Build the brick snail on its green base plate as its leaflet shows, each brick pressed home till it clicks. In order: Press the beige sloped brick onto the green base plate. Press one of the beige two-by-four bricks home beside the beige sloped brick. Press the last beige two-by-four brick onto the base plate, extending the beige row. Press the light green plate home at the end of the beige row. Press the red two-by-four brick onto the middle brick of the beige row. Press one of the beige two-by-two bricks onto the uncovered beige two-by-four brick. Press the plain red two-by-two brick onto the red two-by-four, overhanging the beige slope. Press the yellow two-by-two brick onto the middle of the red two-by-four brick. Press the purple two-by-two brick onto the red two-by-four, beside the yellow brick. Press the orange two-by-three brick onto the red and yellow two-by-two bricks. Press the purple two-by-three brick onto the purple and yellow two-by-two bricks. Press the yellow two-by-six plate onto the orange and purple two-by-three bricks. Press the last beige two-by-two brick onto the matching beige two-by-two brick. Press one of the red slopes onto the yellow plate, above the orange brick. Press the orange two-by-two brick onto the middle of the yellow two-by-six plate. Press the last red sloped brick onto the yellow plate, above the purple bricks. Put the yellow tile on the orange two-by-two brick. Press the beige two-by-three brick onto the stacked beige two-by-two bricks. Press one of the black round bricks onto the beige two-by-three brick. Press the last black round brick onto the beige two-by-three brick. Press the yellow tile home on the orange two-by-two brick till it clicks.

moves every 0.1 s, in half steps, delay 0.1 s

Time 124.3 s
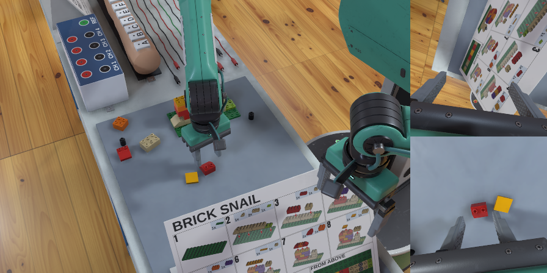C549 R494739443500600500414501450049e494647528 L557682367500600500443500582110e648644358

R500532502
R500532502
R500524502
R500514502500498502460
R502504502500498500460
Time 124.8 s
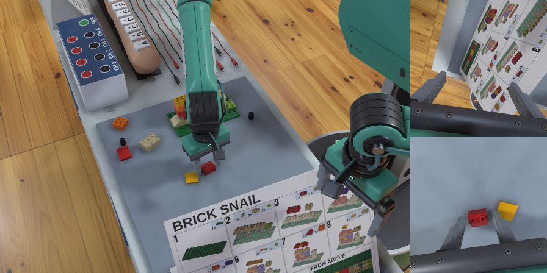C549 R494746443500600501414500449031e493651527 L557682367500600500443500582110e648644358

R502500502500500500466
hold
R502496502
R502486502
R500472502498498500500
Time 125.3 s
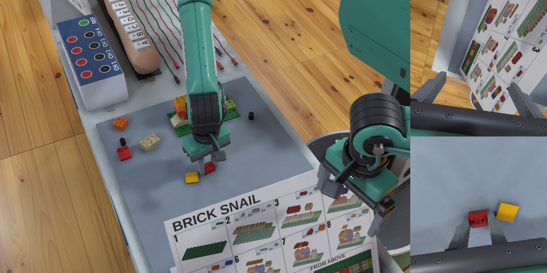C549 R494745443500600500414500449031e493650527 L557682367500600500443500582110e648644358

R500448504498486500500
R501428510500472500500
R502422536500454500500
R503428562500440500500
R501442580500432498500
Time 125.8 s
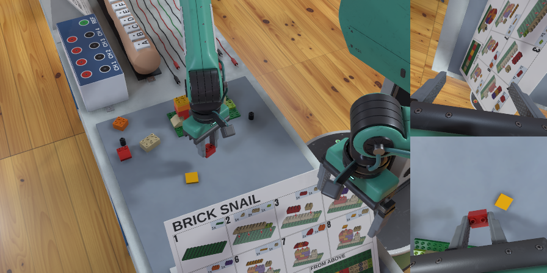C549 R494728450499600500435499424031e493642538 L557682367500600500443500582110e648644358

R499454585500428498500
R492466585500428500500e495492583
R479476583500428500500e497498581
R463486583500428500500
R449494580500430500500
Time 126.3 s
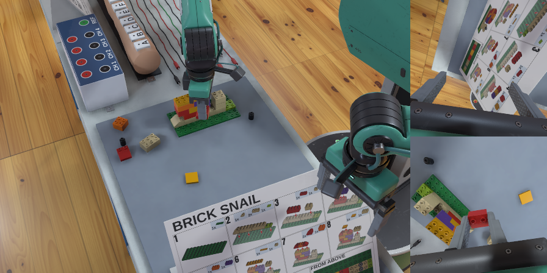C549 R490720472500600500499500400031e491641563 L557682367500600500443500582110e648643358

R442502571500440500500
R444504559500450500500
R458504541500466500500
R476504523500482500500
R491502509
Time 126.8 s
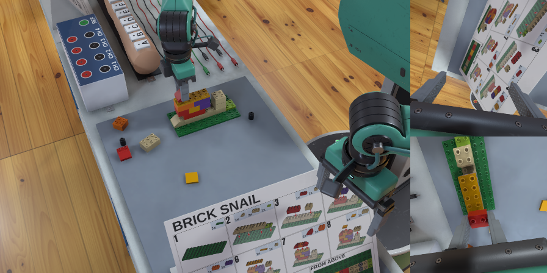C549 R477721486501600500539500408031e492646576 L557682367500600500443500582110e648644358

R498498502
R500498502500500502500
hold
R502498500
R502498500
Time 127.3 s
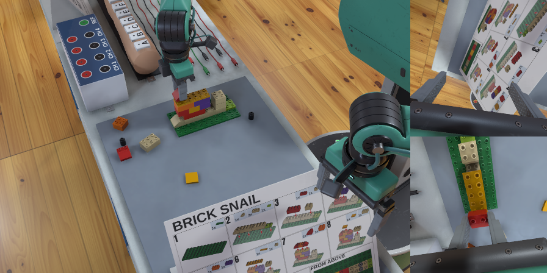C549 R477721486500600500539500408031e492646577 L557682367500600500443500582110e648644358

R504500500
R504502502
R504504502
R502508502
R502508500
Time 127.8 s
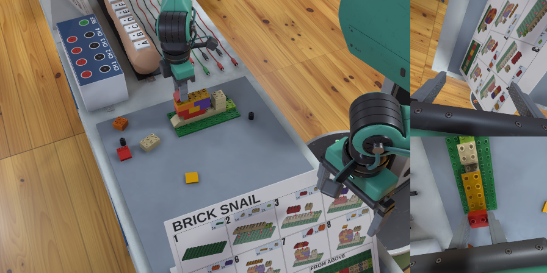C549 R477723486500600500539500408031e492646576 L557682367500600500443500582110e648644358

R500508500
R500508502
R502510502e499500492
R502514502
R502514502
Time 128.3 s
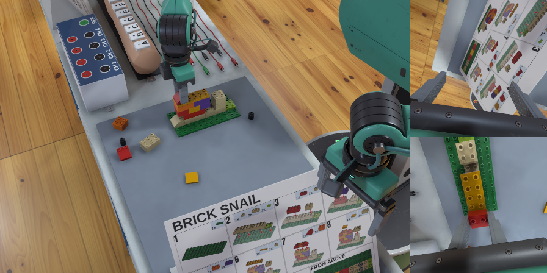C549 R477724486499600500539500408031e492646576 L557682367500600500443500582110e648644358

R502512502
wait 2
R502504502
R502498502500500498518
R502496502
hold
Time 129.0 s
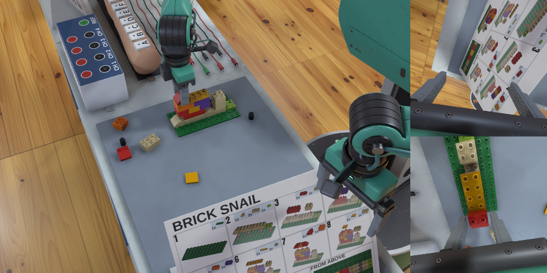C549 R477724486500600500539500408049e492646576 L557682367500600500443500582110e648644358

hold
R502496502
R500488500
R498476500500502500500
R490462499498508502500
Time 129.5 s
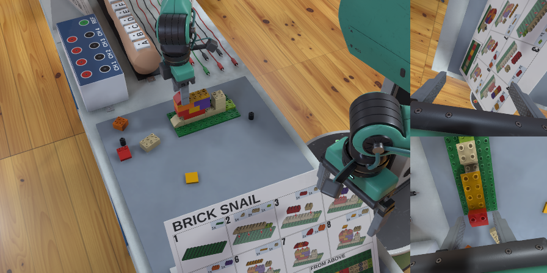C549 R477722486500600500538500408049e492646576 L557682367500600500443500582110e648644358

R476460499499518506500
R447488496499532510500
R421524493497544512500
R411544494498554514500e490512463
R411546494500558516500e491510453
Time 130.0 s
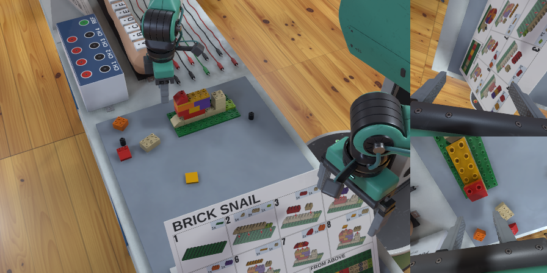C549 R458723485490599500500500400049e491645572 L557682367500600500443500582110e648644358

R413546496502556518500e490516447
R415548495502554518500e489522441
R423544497504546516500
R436538499503536512500
R456526499501522508500
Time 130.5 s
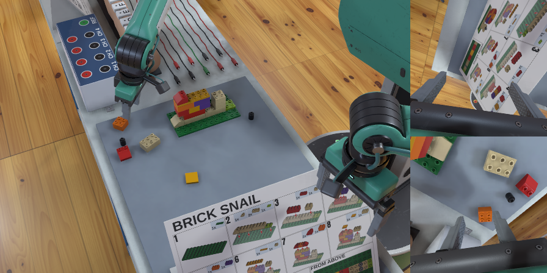C549 R437735484480597510458501409049e489650558 L557682367500600500443500582110e648644358

R474514499500512504500
R490506499
hold
R500498502500500502500
hold
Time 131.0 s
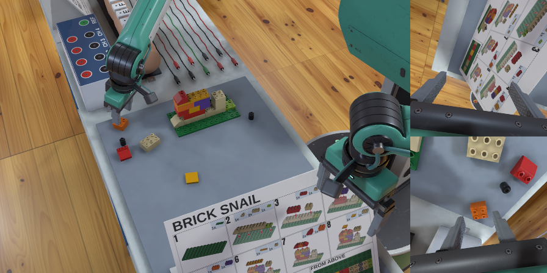C549 R435736484479597511455500411049e488652555 L557682367500600500443500582110e648644358

hold
R500502502
R498508502
R496518502
R494526503
R494532505
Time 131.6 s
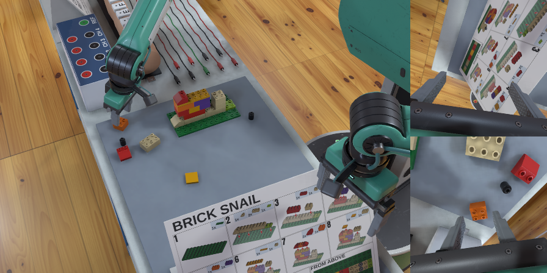C549 R434739484479597511455500411049e488655555 L557682367500600500443500582110e648644358

R494530505
R496520504
R498512504500500500460
R500504502500500500460
R502498500500500502461
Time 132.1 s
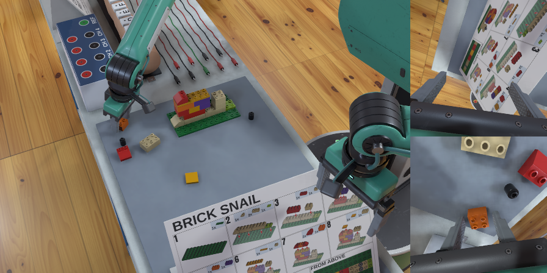C549 R432746485479597511455500411031e488658554 L557682367500600500443500582110e648644358

hold
R502496502
R502486502
R502470502500498500500
R504446502500492500500
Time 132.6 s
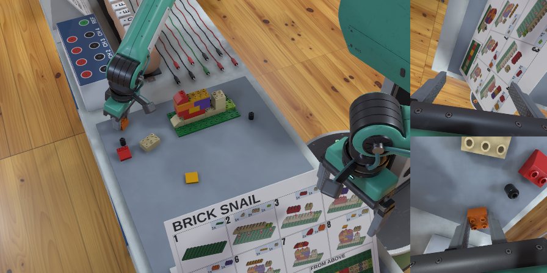C549 R432743484478597511456500410031e488656554 L557682367500600500443500582110e648644358

R510428503500484498500
R537422510498474498500
R565428519500466500500e513452559
R583438523500460500500
R591448524500456498500
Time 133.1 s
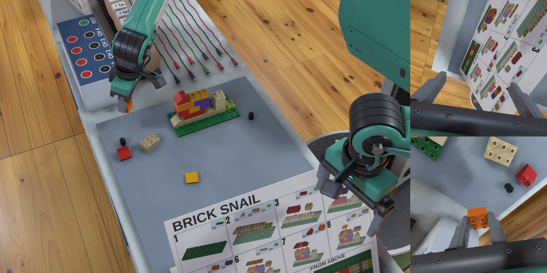C549 R442726487476597506477500403031e491645569 L557682367500600500443500582110e648644358

R595456523500454498500
R597460521500452498500
R602466515500454498500e518482548
R603474506500458500500e514484533
R596486495502464500500
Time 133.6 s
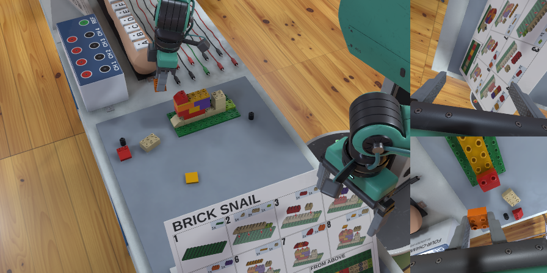C549 R471714492476597494524500403031e496640585 L557682368500600500443500582110e648644358

R583502487502472498500
R553516488500482498500
R527520493500490498500
R512512499
hold
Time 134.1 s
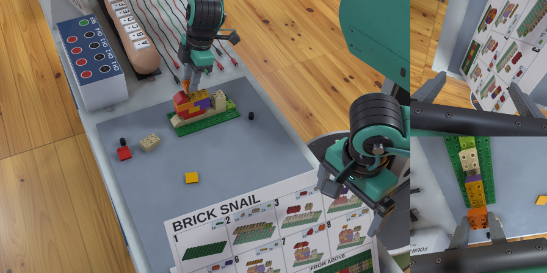C549 R484717489478597491539500408031e495640584 L557682367500600500443500582110e648644358

hold
hold
R500500502
R500504502
R500508502
R502510502
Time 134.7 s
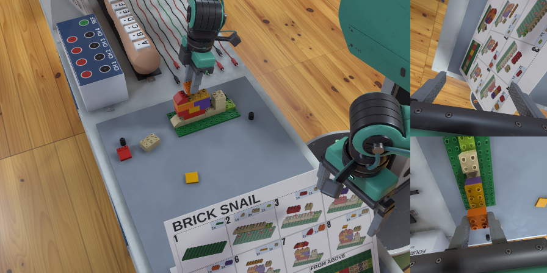C549 R484718489478597491538500408031e495641584 L557682367500600500443500582110e648644358

R502510502
R502512500
R500512500
R500510502
R500508502
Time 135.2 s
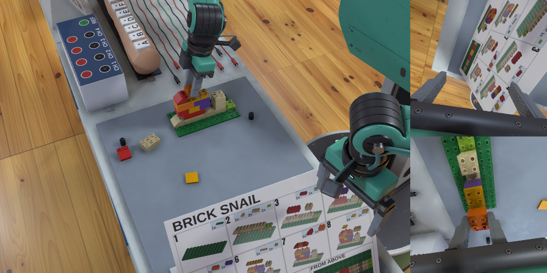C549 R483722489478597491538500408031e494642584 L557682367500600500443500582110e648644358

R502506502
R502506500
R502508500
R502510502
R502514502
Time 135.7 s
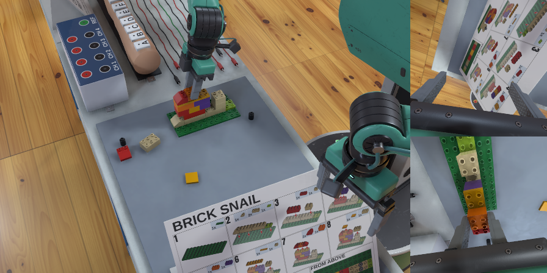C549 R484723489477597491539500408031e494643583 L557682368500600500443500582110e648643358

R502518502
hold
hold
hold
R502504502e500498498
R502498502500500498518e502494496
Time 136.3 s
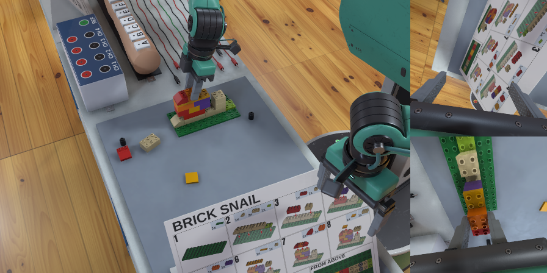C549 R484724489477597491539500408031e494643583 L557682367500600500443500582110e648644358

R502496502
hold
hold
R502496502
R500486500
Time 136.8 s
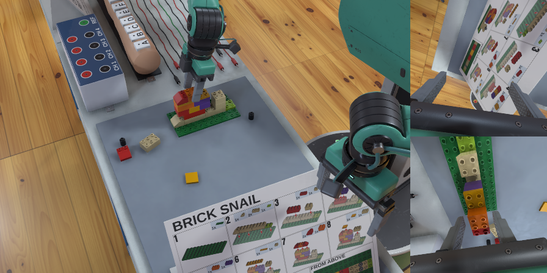C549 R484724489478597491539500408049e494643583 L557682367500600500443500582110e648644358

R498472498500498500500
R480460486500484498500
R461460472502466496500
R439478457505446493500
R426500448507432493500
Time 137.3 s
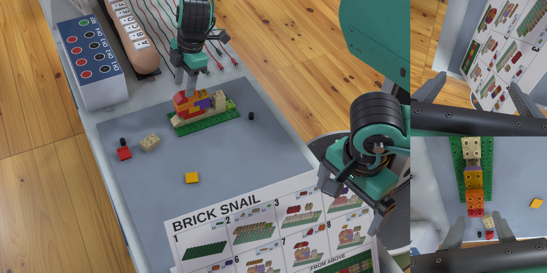C549 R475716483484598488560500420049e494642580 L557682368500600500443500582110e648644358

R423516446507424493500e480522434
R430526452507424493500e482526430
R437532455508424495500
R437538459510424497500
R435544457510424499500
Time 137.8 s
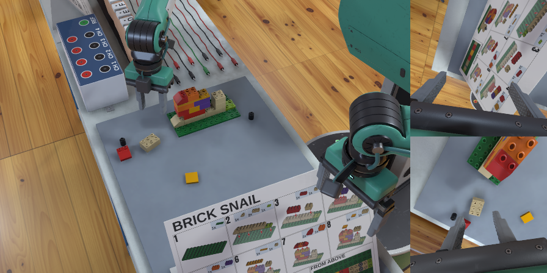C549 R456723470499600491598499479049e489650561 L557682367500600500443500582110e648644358

R435548455510424501500
R437548457508432503500
R439544461507442505500
R454532471504460504500
R474520483504478504500
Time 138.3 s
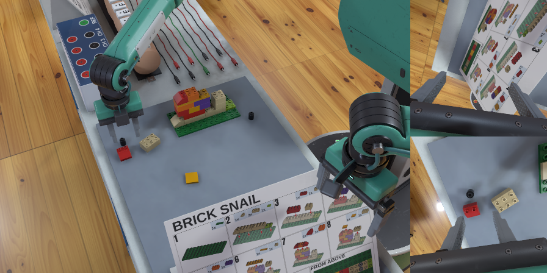C549 R439735459502600499593499536049e489662536 L557682367500600500443500582110e648644358

R489508493
R498502500500498502500
hold
hold
R502502502
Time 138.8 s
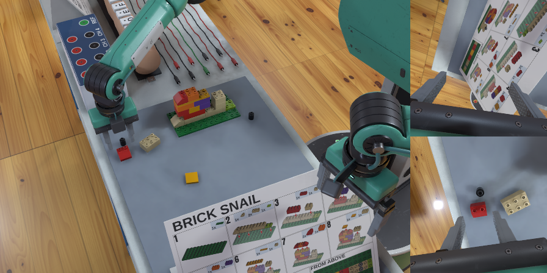C549 R437736458500600500592500540049e490664534 L557682367500600500443500582110e648644358

R502508502
R502520504
R502528504
R502532504
R502530502
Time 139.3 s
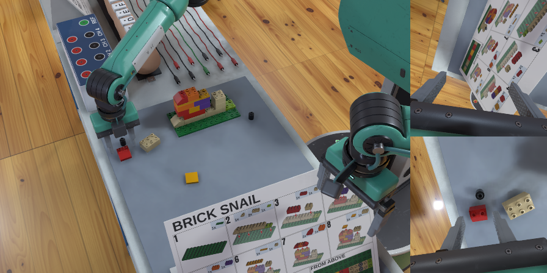C549 R438743458500600500592500540049e490667533 L557682367500600500443500582110e648644358

R500522502
R500514502500500500460
R502504502500500500460
R502498502500500502460
R500498504498500502469
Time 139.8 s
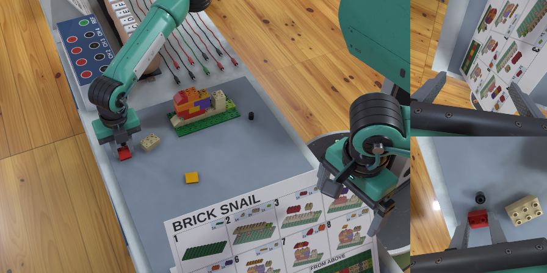C549 R437746458500600500592500540031e490669533 L557682367500600500443500582110e648644358

R500496504
R502484502
R502468500500498500500
R502444502500488500500e501470494
R509422505500476498500
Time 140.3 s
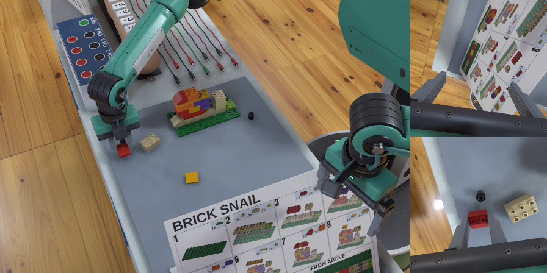C549 R437737458500600499589501545031e489665534 L557682367500600500443500582110e648644358

R528412519500460500500
R552420536500448500500
R570432548500440498500
R581446555502434498500
R585456559502432498500
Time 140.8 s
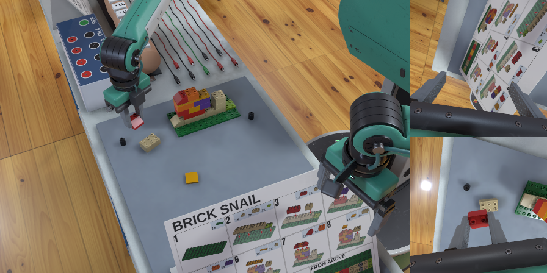C549 R452720467499600500558501581031e488652553 L557682367500600500443500582110e648644358

R587460559500430498500
R589464558500428498500e509480576
R591468560500428498500
R591474560502432498500
R591486558502438498500
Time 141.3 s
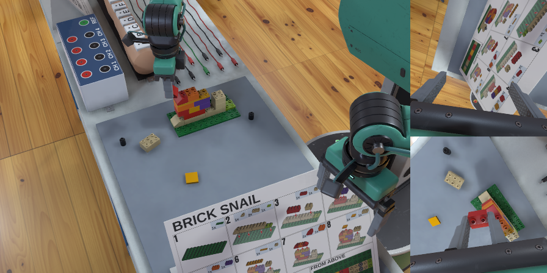C549 R479711485499600500490500599031e491647575 L557682367500600500443500582110e648644358

R582506549500448498500
R567528541500458498500e506514538
R541534526502472498500
R517528510502484498500
R504516504
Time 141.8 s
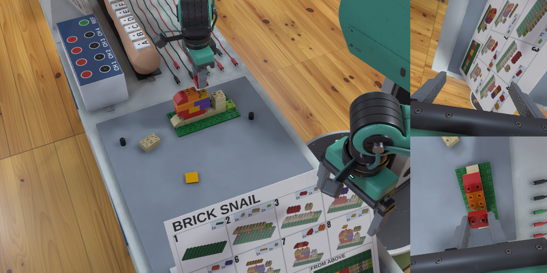C549 R490717492501600500461500592031e493650584 L557682367500600500443500582110e648644358

hold
R502500502
hold
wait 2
R502498500
hold
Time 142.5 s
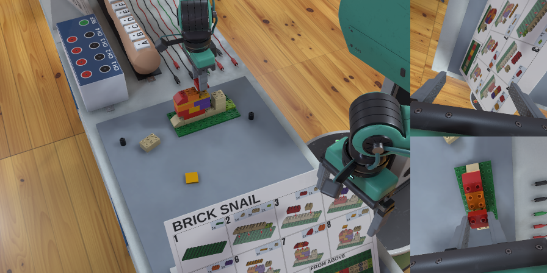C549 R490718492501600500462500592031e493651584 L557682367500600500443500582110e648644358

R502498500
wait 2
R502500502
R502500504500498500500
R502504504
R502506502
R502510502
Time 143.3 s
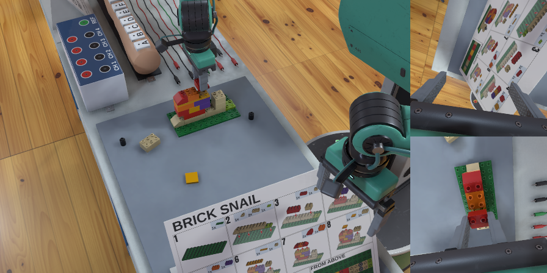C549 R491719492501600500461500592031e493651584 L557682367500600500443500582110e648644358

R502512500
R500514500
R500512502
R500510502
R502508502
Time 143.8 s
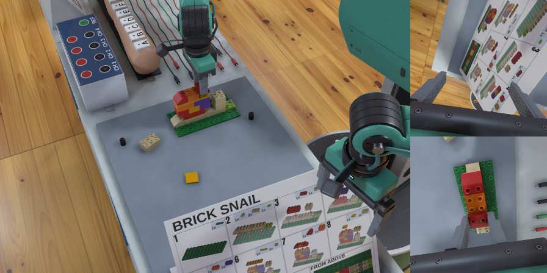C549 R490723492501600500461500592031e492653584 L557682367500600500443500582110e648644358

R502508500
R502508500
R502508502
R502512500
R502516500
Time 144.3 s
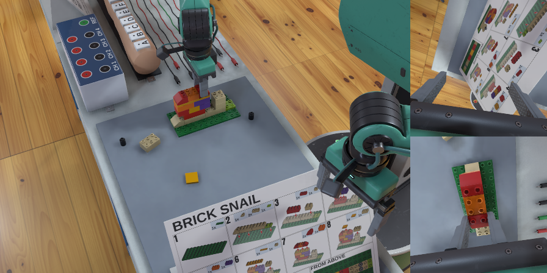C549 R490724492501600500461500592031e492654584 L557682367500600500443500582110e648644358

R502514502
R502514502
hold
hold
R502506500
R502500500500500498518
